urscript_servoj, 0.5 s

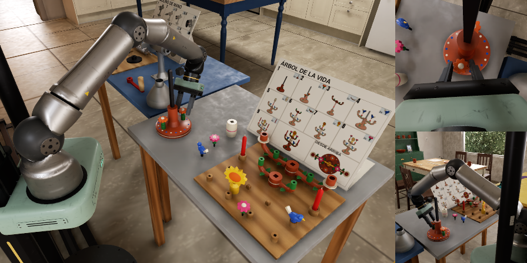R joints -43 54 1 72 -6 86 -7, 433 353 862, -31 -43 -85, -80 60 0, 40. Torso joints 490. Base. Camera 372 -649 1514, 9 79 -60, 99 -12 -1
servoj([-0.7550, 0.9450, 0.0251, 1.2511, -0.1051, 1.4986, -0.1172])
rq_move(163)
set_torso([0.490])
set_base([0.000, 0.000, 0.0000])

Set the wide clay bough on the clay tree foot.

servoj([-0.7559, 0.9479, 0.0260, 1.2106, -0.1049, 1.5360, -0.1195])
rq_move(148)
set_base([0.000, 0.000, -0.0001])
